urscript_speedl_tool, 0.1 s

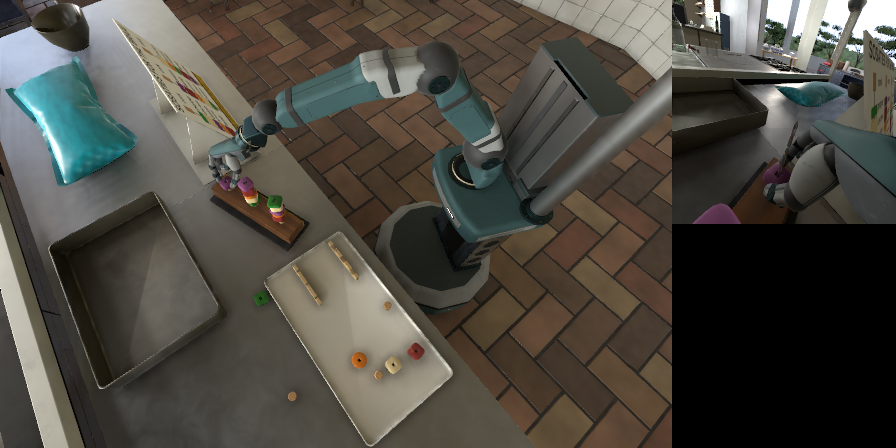R -301 728 487, -19 90 -40, -91 0 42, 17, tips 15 23 124, 15 66 125, 7 45 63. Camera 810, -1 90 44, 100 1 0

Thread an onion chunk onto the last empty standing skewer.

speedl(in_tool([0.000, 0.000, 0.000, 0.00, 0.00, 0.00]), a=5)
rq_move(250)
set_thumb([0.000, 0.000, 0.000])
set_index([0.000, 0.000, 0.000])
set_middle([0.000, 0.000, 0.000])
